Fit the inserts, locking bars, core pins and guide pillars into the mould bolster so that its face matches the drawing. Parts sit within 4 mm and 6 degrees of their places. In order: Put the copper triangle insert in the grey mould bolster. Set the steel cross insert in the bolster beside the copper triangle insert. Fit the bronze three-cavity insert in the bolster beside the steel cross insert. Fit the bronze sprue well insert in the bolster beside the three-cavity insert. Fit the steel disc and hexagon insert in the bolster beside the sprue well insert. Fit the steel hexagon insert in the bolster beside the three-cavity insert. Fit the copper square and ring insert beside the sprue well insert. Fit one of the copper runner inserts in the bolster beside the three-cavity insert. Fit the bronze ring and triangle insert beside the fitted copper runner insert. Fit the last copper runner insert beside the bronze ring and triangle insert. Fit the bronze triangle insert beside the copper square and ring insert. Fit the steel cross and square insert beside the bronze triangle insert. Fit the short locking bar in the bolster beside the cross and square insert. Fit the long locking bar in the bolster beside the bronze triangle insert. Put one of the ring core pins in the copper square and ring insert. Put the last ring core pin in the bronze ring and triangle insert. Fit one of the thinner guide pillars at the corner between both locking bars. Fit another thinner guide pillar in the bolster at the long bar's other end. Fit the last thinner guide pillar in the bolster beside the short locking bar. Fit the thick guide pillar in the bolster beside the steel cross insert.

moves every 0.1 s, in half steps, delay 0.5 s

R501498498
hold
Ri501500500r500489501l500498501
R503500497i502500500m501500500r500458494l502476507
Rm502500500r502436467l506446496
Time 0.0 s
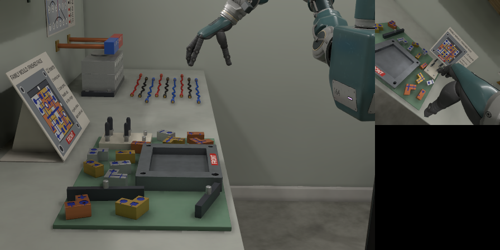C517 R518567626500600500401500487096t515488623i521606624m504606625r487607622l472604602e609510678

Rm502500500r503447447l507438468
Ri501500500r502475452l504460454
hold
Rl501500485
Rr500500498l501500497
Rl501500498 B501503497
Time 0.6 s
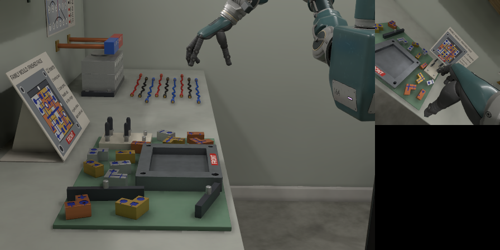C517 R518567626500600500401500487096t515488623i523605624m505606625r488565615l474579609e609510678

B504512489
Rr500500499l500500498 B508526477
Rl500500498 B513539465
B516549455
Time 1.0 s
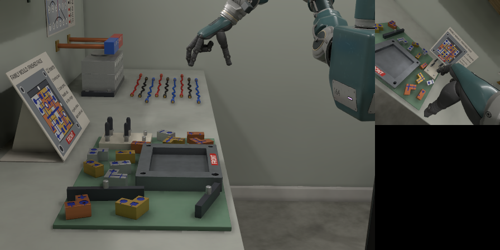C517 R518567626500600500401500487096t515488623i524605624m506606625r490540567l478539564e609510678

B519556448
B521561444
B523564442
B523563442
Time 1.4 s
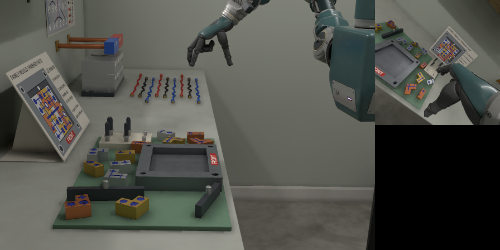C517 R519567626500600500401500490096t515488623i524605624m506606625r490540567l479539562e611510674

B521559445
B518552451
B515544459
B511534469
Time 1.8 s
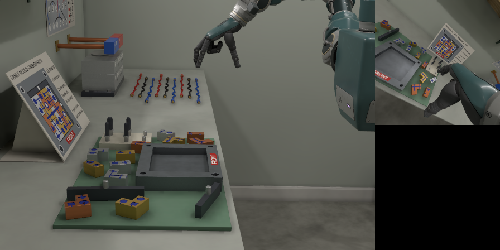C517 R524567615500600500400500506096t515488623i524605624m506606625r490540566l478539560e624510646

B507522480
B502509491
hold
hold
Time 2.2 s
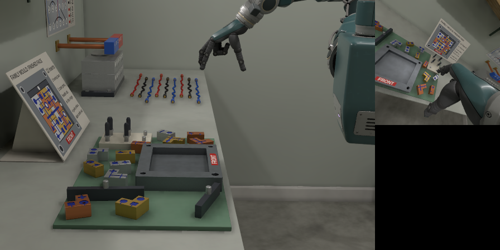C517 R527567606500600500402500520096t515488623i524605624m506606625r490540566l478539560e630510627

hold
hold
hold
hold
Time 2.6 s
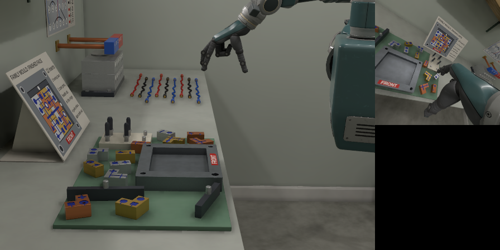C517 R527567602500600500403500526096t515488623i524605624m506606625r490540566l478539560e632510616

hold
hold
R497508503500488500500t500505501i500491501m500494500
R491518510500476500500t500511501i500486501m500489500
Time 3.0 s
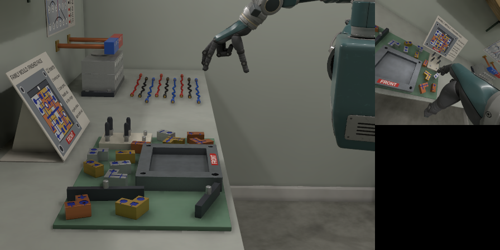C517 R528567603500600500403500526096t515488623i524605624m506606625r490540566l478539560e632510616

R485530523500460500500t500511501i500486501m500488500
R481540530500448500500t500513500i500489500m500488500
R478546535499440502500t500512500i500489500m500488500
R476548535501436502500t500513500i500489500m500488500
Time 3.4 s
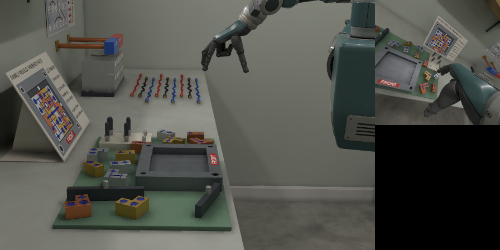C517 R528567603500600500403500526096t515488623i524605624m506606625r490540566l478539560e632510616

R476546535502436501500t500506500i500496500m500489500
R476546535502436501500t500505500i500496500m500495500
R475548537502434501500t500504500m500496500
R477548539503434503500
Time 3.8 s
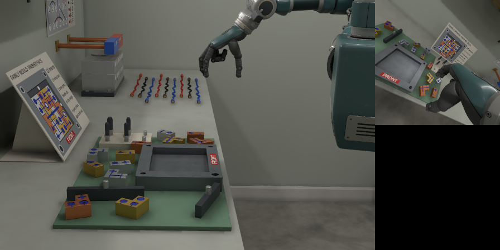C517 R525574608501600500400501495073t515502624i524588626m506592625r490540566l478539560e629527625

R477548539504436501500i500498500m500498500l501500499
R479546538504436501500t500510499i500494499m500494499r500501498l501500498
R478548535502436501500t500502500i500498500m500499500r500501500l500500499
R477548537502436501500t500499500i500501500m500501500r500500501
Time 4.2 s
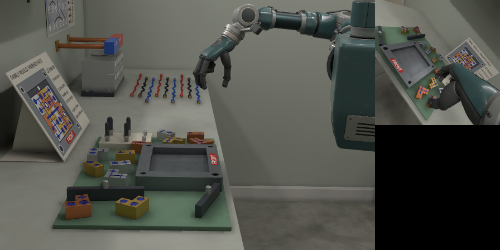C517 R520584616500600500412500452054t515511624i524580626m506580625r490540566l478539560e618551632

R477552537502436499500l500500501
R480558534504438499500e411512484
R483568531504446501500t500499500e433496488
R486574527502458501500e447490489
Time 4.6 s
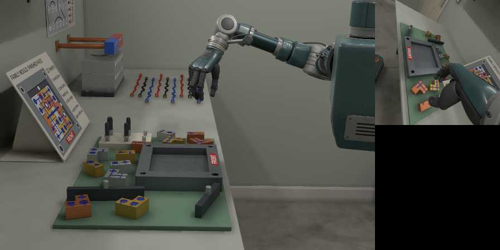C517 R515595624499600500443500418043t515518624i524576625m506576625r490540565l479539559e599572631

R493566517502474501500e463498492
R496550507502486501500
R500528500
hold
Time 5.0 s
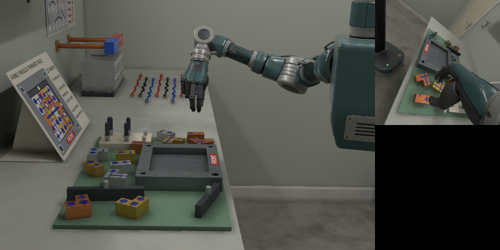C517 R511605631500600500479500402048t515515624i524578625m506578625r490540566l478539560e585576628

hold
hold
hold
hold
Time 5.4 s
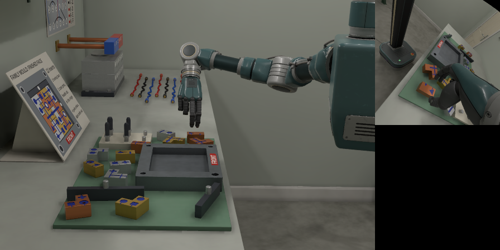C517 R509618635500600500500500400048t515515624i524578625m506578625r490540566l479539560e577576626

hold
R504496495
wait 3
R507516498501500498500t500505500i500495500m500495500
R509532496
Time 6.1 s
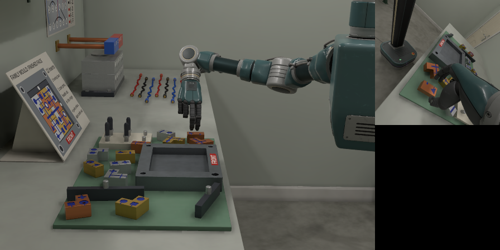C517 R509620635500600500501500400048t515515624i524578625m506578625r490540566l479539560e577576626

R509540496499500498500t500505500i500495500m500495500
R505536497t500504500i500495500m500495500
R503522497t500504500i500495500m500495500
Rt500504500i500495500m500495500
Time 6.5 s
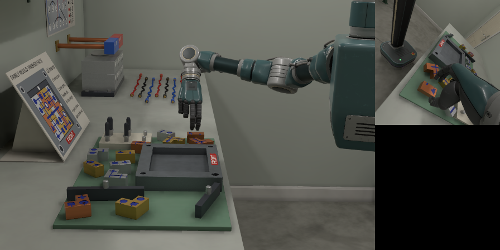C517 R509620635500600500501500400048t515515624i524578625m506578625r490540566l479539560e578576626

Rt500504500i500495500m500495500
Rt500504500i500495500m500495500
Rt500504500i500495500m500495500
Rt500504500i500499500m500495500
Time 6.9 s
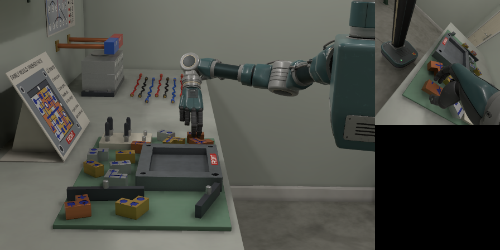C517 R510627635501600500501500400037t515520624i524572625m506573625r490540566l479539560e578579625

Rt500505499i500497499m500498499r500500499
Rt501516496i499492498m500493497r500500497l500500498
Rt502526491i498487495m500489494l501500497
Rt503528490i498486495m500487494r500500497
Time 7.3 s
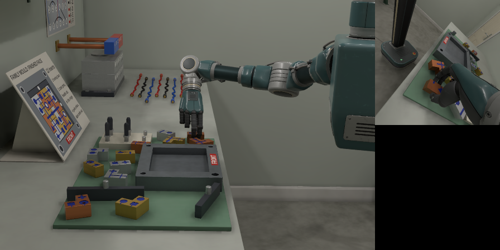C517 R510628635501600500501500400026t515525624i524566626m506566625r490540566l479539560e578579625

Rt503528490i498485495m499486494r500500497l501501497
Rr500500497
Rr500500497l501501498
Rr500500497l500500498
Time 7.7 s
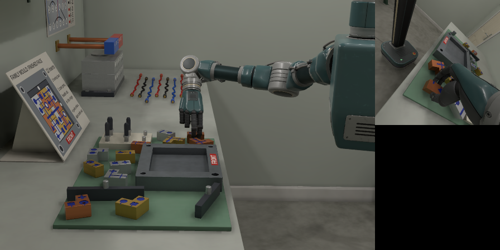C517 R510628635501600500501500400024t515526624i524565626m506565625r490540566l478539559e578579625

R502494499
R502476499r500501497l500500498
R502452494502504501500
R500428479502516501500
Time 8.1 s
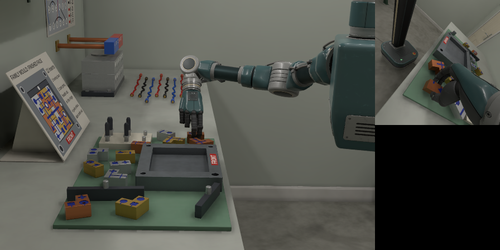C517 R510628635501600500501500400022t515527624i524564625m506564625r490540562l479540556e578579625

R499420465500532500500r500501499l500501499
R499438452500548500500
R497466445500558500500e564488516
R496488441500562500500r499501499l500501499e567486514
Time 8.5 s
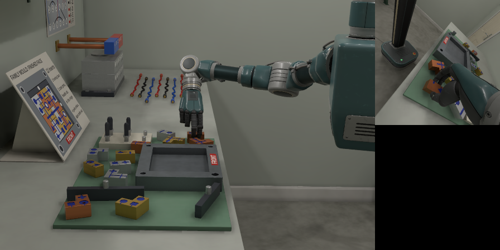C517 R510627635502600500501500400022t515527624i524564625m506564625r490540559l479540553e578579625

R494494438500564500500e565482512
R495498436499564502500
R495496436499564502500
R494496438499564502500
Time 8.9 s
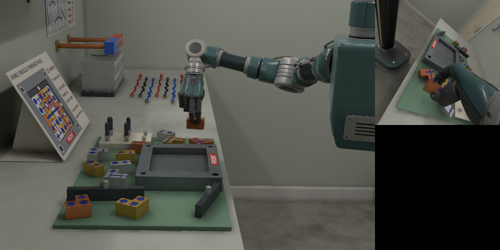C517 R509613628502600501475501403022t515527624i524564625m506564625r490541557l478541552e589575629

R492496438499564502500
R492498438500564500500
R494498438500564500500
R494498438500564500500
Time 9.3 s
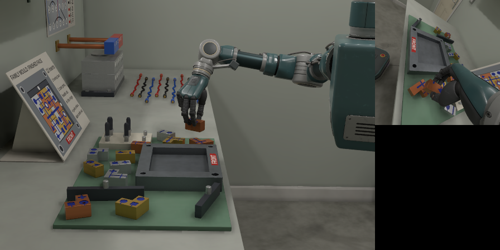C517 R508612616502600501436502423022t515527624i524564625m506564625r490542556l478542551e602571631

R494496438500564500500
R494496438500566500500
R494496440500566500500
R492496440502564501500
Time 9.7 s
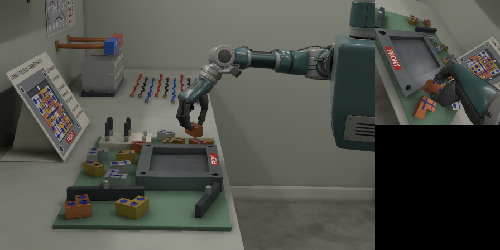C517 R507612605502600501411502454022t515527624i524564625m506564625r490542556l478542551e606568632

R492496440502564501500
R492496440502564501500
R493496442502562501500
R495496451502554501500
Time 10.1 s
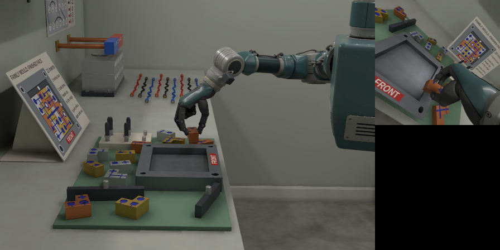C517 R505612593502600501400502498022t515527624i524564625m506564625r490542556l478542551e602572631

R497498460500542500500e431528458
R498498464501536498500e436490478
R498498464501534498500e432428506
R498498464501536498500e424380518
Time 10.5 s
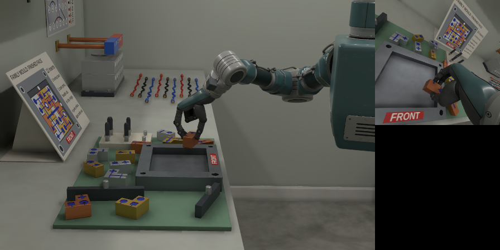C517 R503612580501600501412501547022t515527624i524564625m506564625r490542556l478542551e580589621

R498498468501538498500e425372508
R499496466501540498500e425386487
R498496456500548500500e416390464
R496496447500558500500e410390444
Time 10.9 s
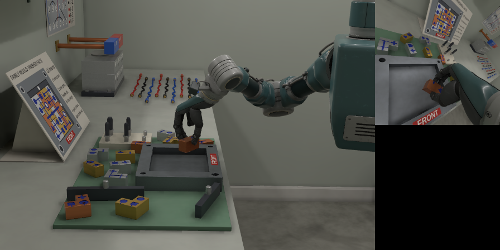C517 R502612572501600500428500569022t515527624i524564625m506564625r490542556l478542551e569592616

R493498444502562501500e414412428
R492500446502560501500
R496508455500548500500
R498516468500532500500
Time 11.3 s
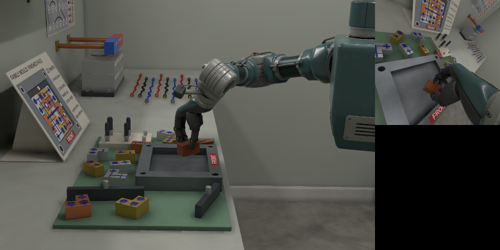C517 R501612565501600501451500587022t515527624i524564625m506564625r490542556l478542551e548563614

R500512485500516500500
hold
hold
R503496497
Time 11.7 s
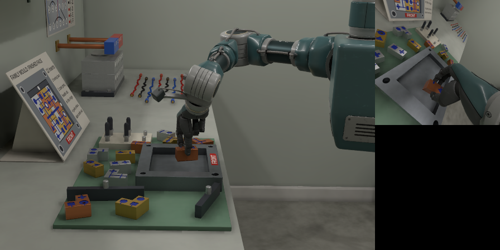C517 R500613555501600501486499599022t515527624i524564625m506564625r490542556l478542551e536552602

hold
hold
hold
R501500496499500502500
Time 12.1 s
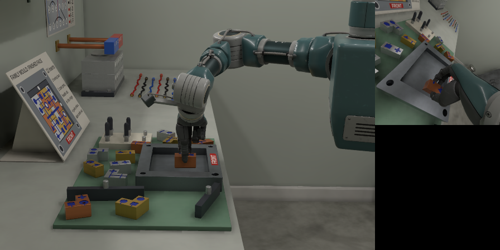C517 R500616551501600501501499600022t515527624i524564625m506564625r490542556l478542551e532553597

R504504495499500504500
R504514495499500504500
R503524497
R501526496
R501520496
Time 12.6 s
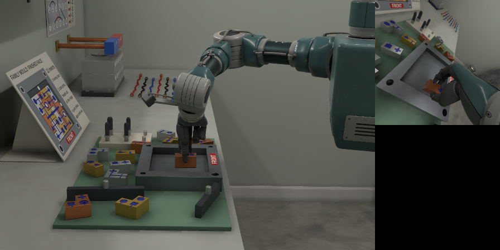C517 R500616551501600501501499600022t515527624i524564625m506564625r490542556l478542551e532553597

R502510494
hold
R502500494
R502500494
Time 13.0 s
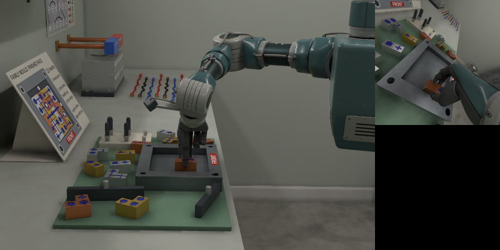C517 R500620551499600500501500600022t515527624i524564625m506564625r490542556l478542551e532555597

hold
Rt502527490i497484495m500487495r500501499
hold
hold
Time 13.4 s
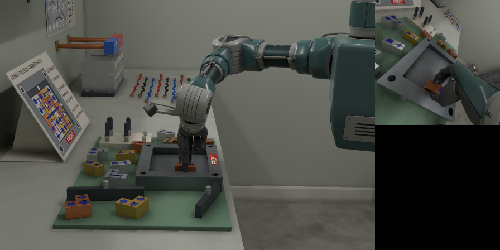C517 R500622550499600500501500600022t515527624i524564625m506564625r490542556l478542551e532556597

Re483382470
Re481374464
Rt502525491i498482493m499484493
hold
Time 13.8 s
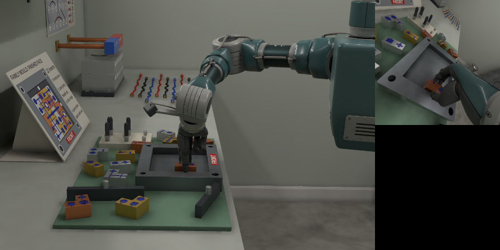C517 R500622550499600500501500600022t515528624i523565626m506565625r490542556l478542551e532556597

R502502499t502519494i499486496m500488495
Rt501507498i499496499m500496499
R502502494t500501500i500501501m500501501
Rt500499500i499502500m500502500
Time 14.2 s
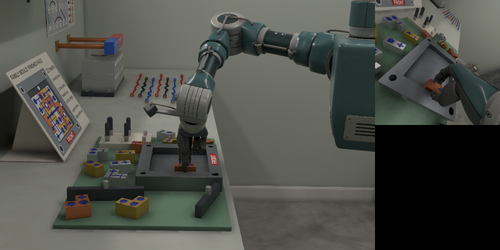C517 R500622549499600501501499600022t515529624i523565626m506566626r490543556l478542551e529541592

Rt500498500i500502500m500502499
R500504492t500497500i499501499m500502499
R502504486502502501500t500494500i500504499m500503499r500499501l500499501
R502504486t500493501i500503499r500499502l500500503
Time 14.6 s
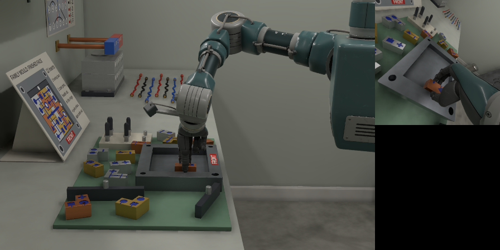C517 R500622550499600500501500600023t516528624i524566626m506566626r490543556l478542551e529541592

R502502492502500499500t499491502m500501499r500500505l501498505
R502502501i501499499r500499504l501499503
R502502507t499491502m500498499r500499507l501498505
Ri500498500
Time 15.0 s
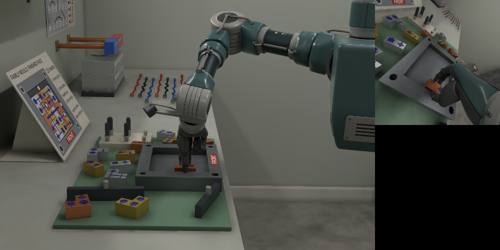C517 R500622548499600500501500600027t515529623i523570626m506570626r490543556l478542551e529541591

Rt499494501m500499500r500499505l501499504
Rr500500502
hold
hold
